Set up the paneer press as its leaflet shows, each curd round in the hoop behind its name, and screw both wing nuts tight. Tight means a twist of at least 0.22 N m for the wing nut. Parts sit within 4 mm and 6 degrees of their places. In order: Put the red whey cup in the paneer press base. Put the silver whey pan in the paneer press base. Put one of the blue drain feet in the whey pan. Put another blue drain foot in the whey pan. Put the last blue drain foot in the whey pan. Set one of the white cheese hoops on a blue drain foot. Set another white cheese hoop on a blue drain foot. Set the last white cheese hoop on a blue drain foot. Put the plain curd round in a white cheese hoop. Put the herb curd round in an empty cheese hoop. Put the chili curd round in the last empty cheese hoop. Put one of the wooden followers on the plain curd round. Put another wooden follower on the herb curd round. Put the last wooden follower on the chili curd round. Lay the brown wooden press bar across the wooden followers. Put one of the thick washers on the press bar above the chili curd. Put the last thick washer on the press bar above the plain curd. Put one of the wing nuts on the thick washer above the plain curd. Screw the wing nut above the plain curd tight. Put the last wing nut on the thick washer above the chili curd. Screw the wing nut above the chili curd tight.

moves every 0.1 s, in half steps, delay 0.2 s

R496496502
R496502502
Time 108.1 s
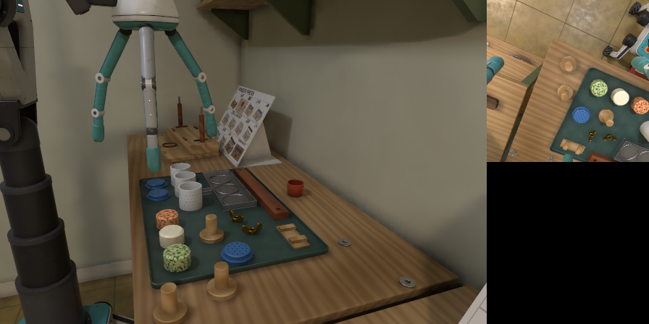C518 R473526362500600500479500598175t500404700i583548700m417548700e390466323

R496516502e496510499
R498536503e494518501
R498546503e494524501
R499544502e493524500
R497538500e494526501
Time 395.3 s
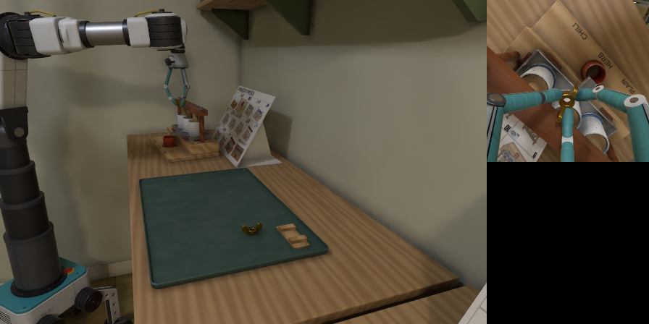C518 R437549603500600500431500572014t500486699i510507698m487507699e443482512

R467466636502470501500e470486633
R470470636502468501500e461486632
R471476634503470500500e454490631
R472486630501470498500e445494626
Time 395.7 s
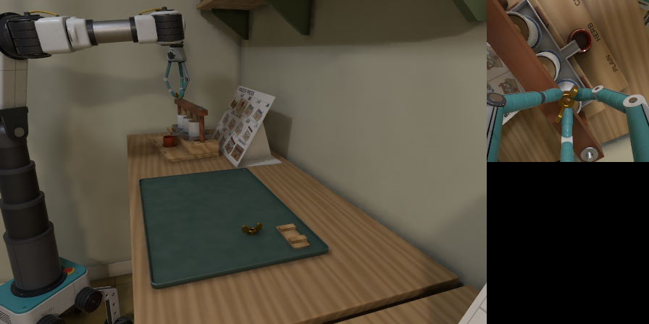C518 R431544627500600499419500559014t500486699i510506699m487506699e440478536

R475502608502476497500e451502600
R484518572501484498500
R492522536503492500500
hold
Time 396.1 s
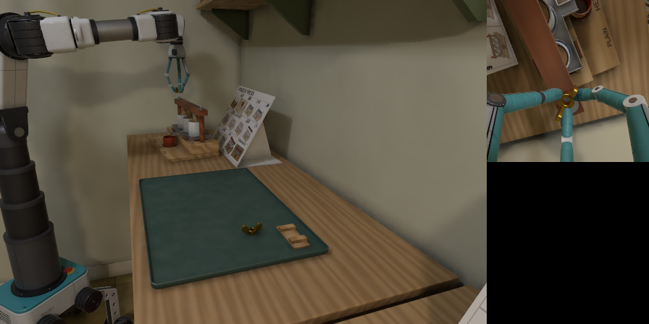C518 R427541649499600499410500544014t500486699i510506699m487506699e431476557

hold
hold
R496498499501500498500
Ri486490493
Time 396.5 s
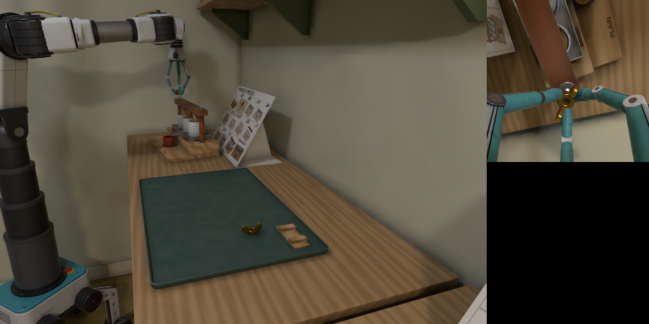C518 R426544653499600500409499541014t500486699i510506699m487506699e429478561

hold
hold
hold
R498496496
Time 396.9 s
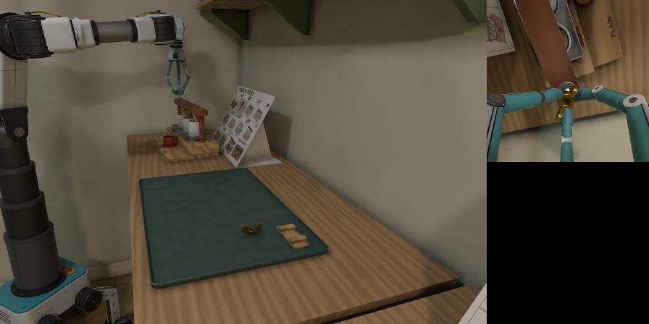C518 R426545654500600500409500541014t500486699i510506699m487506699e429478561

R496496495
hold
hold
R497496498
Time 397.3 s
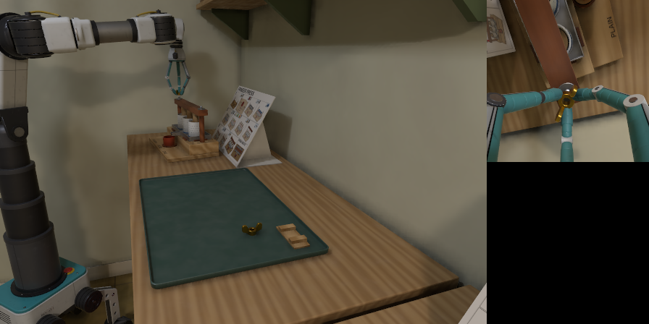C518 R426545653500600500409500541014t500486699i510506698m487506699e429478561

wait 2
R497498498t499517494i487491494m521484489
R495500497
R495502497
R495504497
R497506498
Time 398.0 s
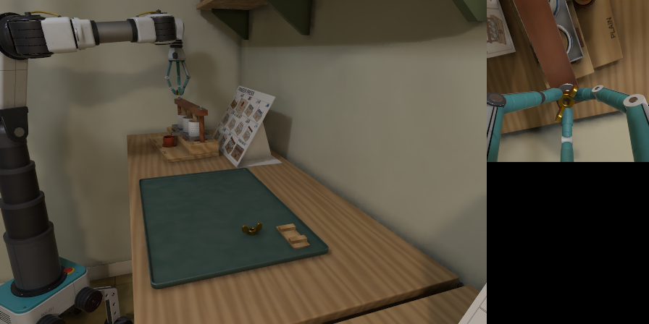C518 R426545653500600500409500541014t500486699i511506699m487506699e429478560

R497508498
R497508498
R497506498
R497504500
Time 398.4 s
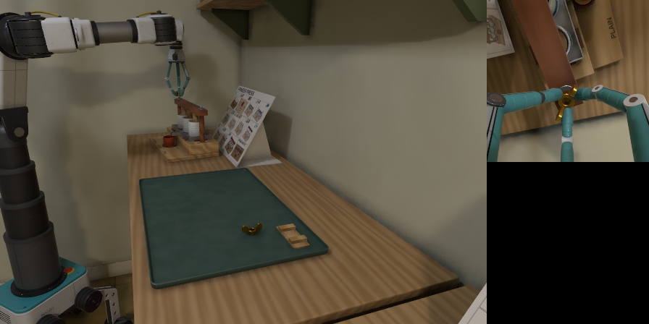C518 R426546653500600500409500541014t500486699i511505699m487506699e430478560

R499502502498508499500
R499500502498544499500
R500498500500586500500e498494503
R498498499500620500500t499516494i486492495m520482490
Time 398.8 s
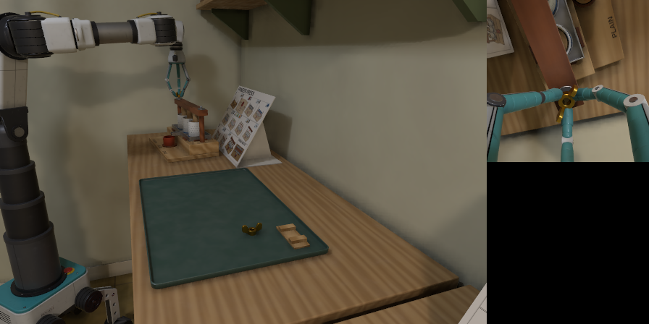C518 R426547653500600500409500542014t500486699i511505698m487507699e430479560

R500498497500634500500
R500498497500636500500t499514496i489496497m516482492
R498498499500638500500t499515495i486494495m518480490e499498502
R500498497500638500500t499516495i485494495m518479490
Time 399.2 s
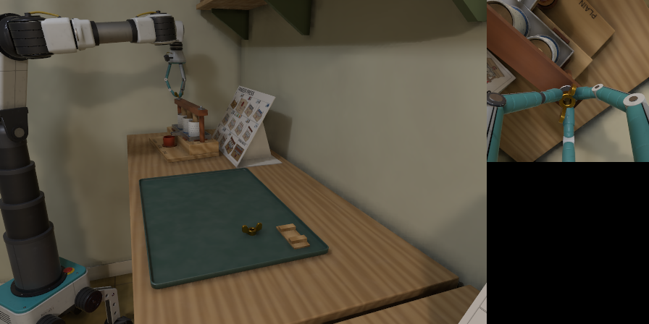C518 R426547653500600500447500585014t500486699i512505699m489508699e429478561

R498498496500638500500t499517494
R498498496500638500500e500496500
R498498496500630500500
R498494496500594500500
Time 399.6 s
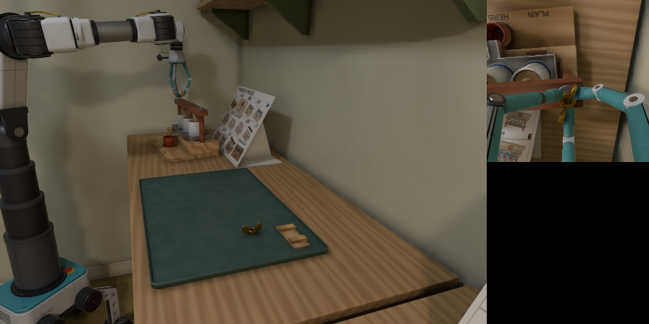C518 R426547653500600500524500597014t500486699i512505699m489508699e429478561

R498490496
R498488496t500516495i484494495m518478490
hold
hold
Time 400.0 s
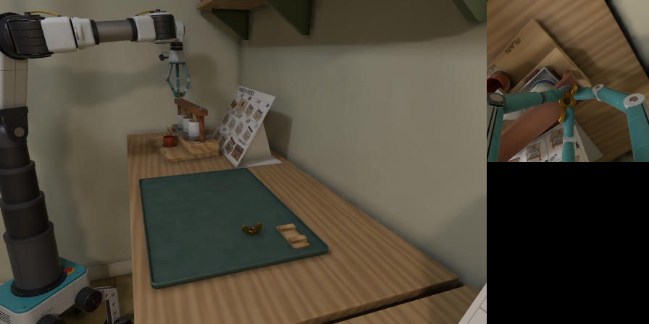C518 R427547653499600500574500567014t500486699i512506699m489508699e429477561

hold
Rt500512496i487496496m515486493
Rt500504499i496499499m505494498
Rt500499500i501500500m499500500
Rt500499500i501500500m499500500
R497492498t500498500i501501500m498500500
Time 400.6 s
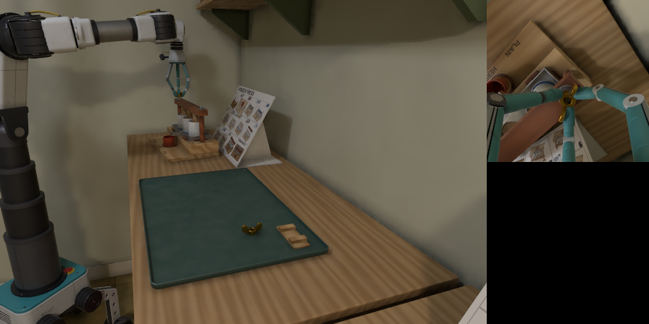C518 R427547653499600500576500566016t500486699i513506700m488509700e429477560

Rt500498500i501501500m497500500
Rt500494500i505503499m494501500
Rt500489500i510507499m488504500
Rt500485500i513509499m482508499
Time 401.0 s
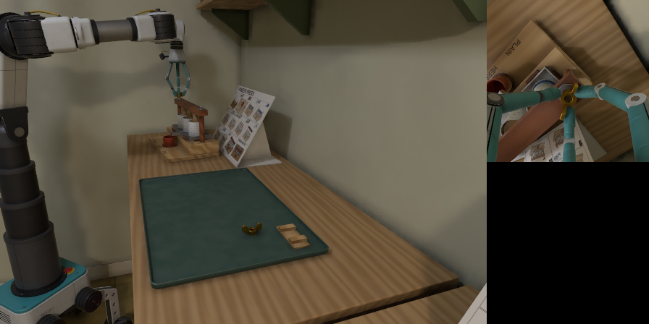C518 R427546653500600500575500566022t500483699i515507700m486510700e429477560

Rt500488500i510507500
Rm494504500
hold
R496496502m502499501
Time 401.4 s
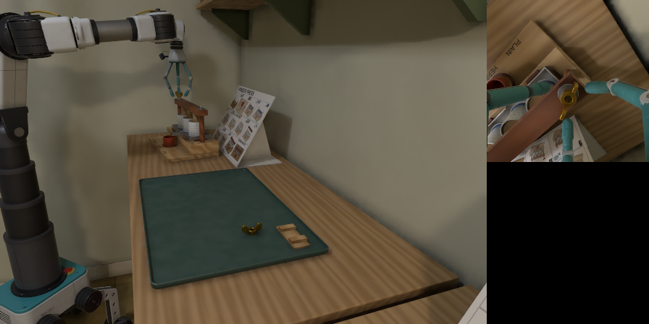C518 R427546653500600500575500566055t500467700i529516699m469518699e429477561

R497494525500492500500m501499500
R500490549500484500500
R508492562500478500500
R516494558501476498500
R528496540501474498500
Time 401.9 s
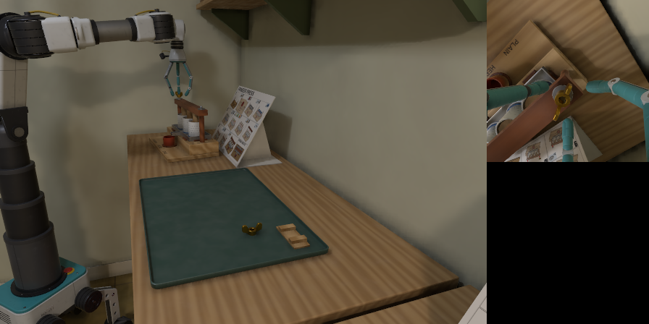C518 R427545656499600500573501569056t500466700i529517700m470517699e427477564

R537496521501474498500
R540498499501474498500t500504500e494498513
R537498479501474498500
R522498462501474498500t500505499
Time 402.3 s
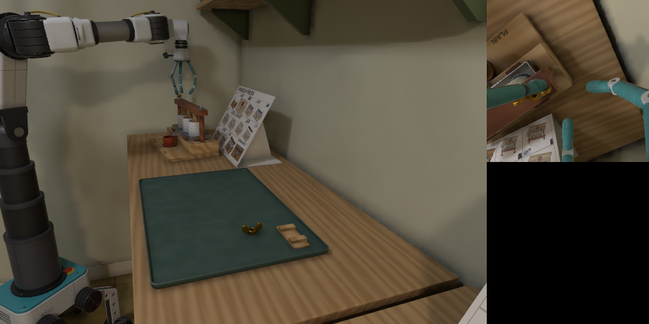C518 R431545665499600500562501579058t500462700i529517700m470517699e421477573

R506498450500474500500
R486500451498474499500
R463498459500474500500
R445498478500474500500t500496501
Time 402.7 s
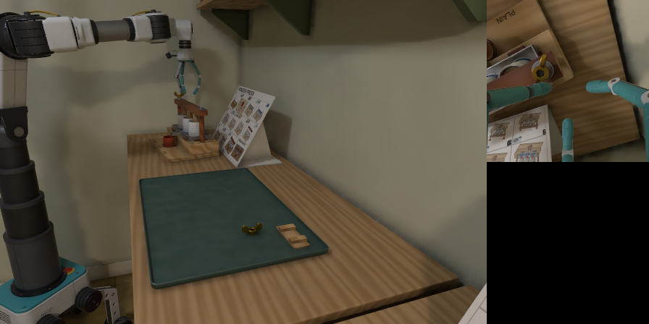C518 R435545661500600500549500587053t500470699i529517700m470517699e424477568

R438496498500474500500t500495501
R442498520500476500500t500495501
R451498539500476500500t500495501
R471498548500476500500
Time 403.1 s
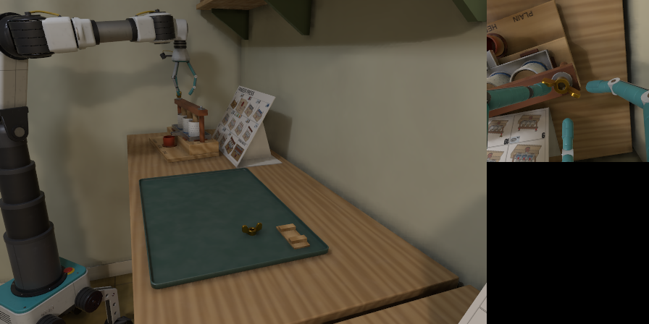C518 R429545656500600500536500593054t500468699i529517700m470517699e428477563

R491498550500474500500e460498553
R514498542500474500500t500502499
R531498529500474500500t500504499
R540498506500474500500t500506499
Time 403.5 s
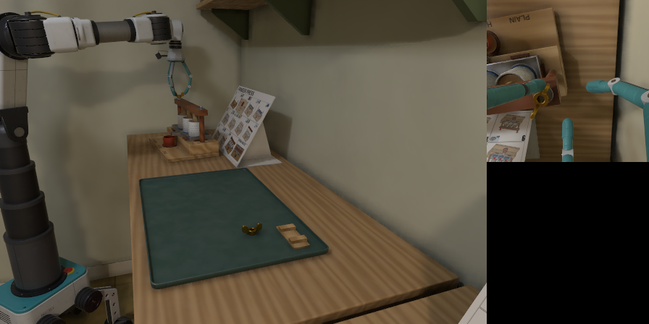C518 R424545663500600500522500598059t500461700i529517700m470517699e422477571

R542498486501476498500t500506499
R530498465501474498500t500505499
R517498451501474498500t500504500
R494500447500474500500
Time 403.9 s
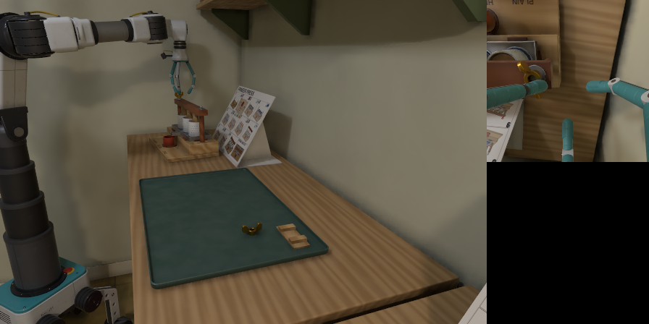C518 R429545666499600499507501600056t500465699i529517700m470517699e419477574

R473498449500474500500t500497501
R452498464500474500500t500494501
R443498480500476500500t500493501
R451498493500482500500t500494501
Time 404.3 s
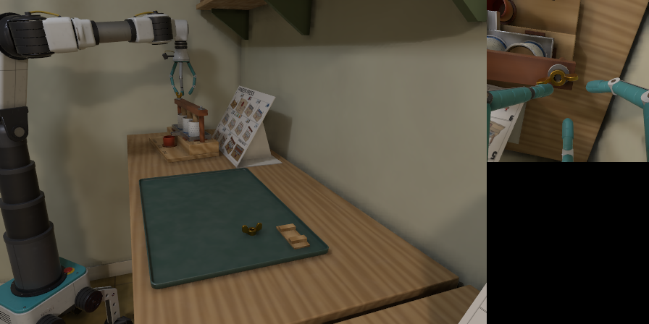C518 R430545659500600500492500600052t500471699i529517700m470517699e426478566

hold
hold
hold
Rt500501500
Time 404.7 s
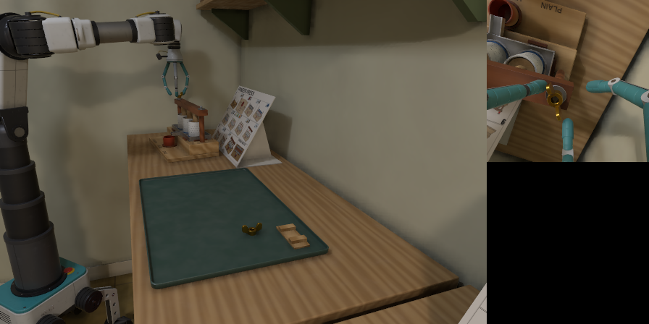C518 R423546656500600500480500598057t500463700i529517700m470517699e427478564

Rt500502500
R488496506500496500500t500502499e493492510
R476496520500488500500t500503499e484492523
R470496535500482500500e475500536
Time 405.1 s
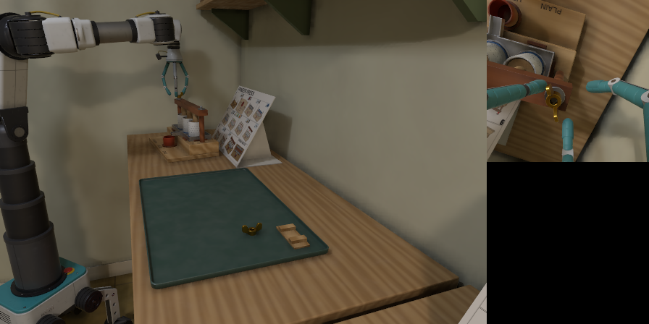C518 R423546656500600500480500598057t500463700i529517700m470517699e427478564

R476498544500478500500t500504499e468502546
R495498545500476500500t500505499e467508543
R515500538500474500500e469504540
R530498524501474498500t500505500e481504523
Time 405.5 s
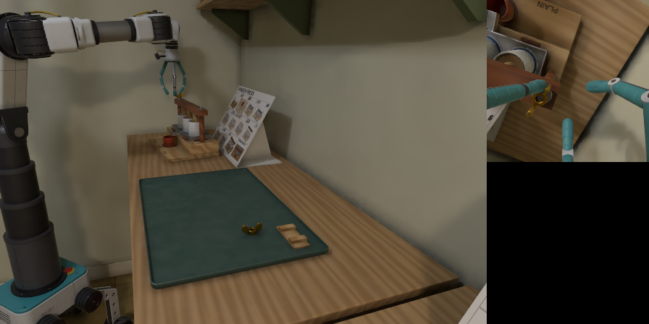C518 R419545661499600500471500596057t500463700i529517700m470517699e424477569

R539498503501474498500t500505500
R540498482501474498500
R533498460500474500500
R515498447500474500500t500497500
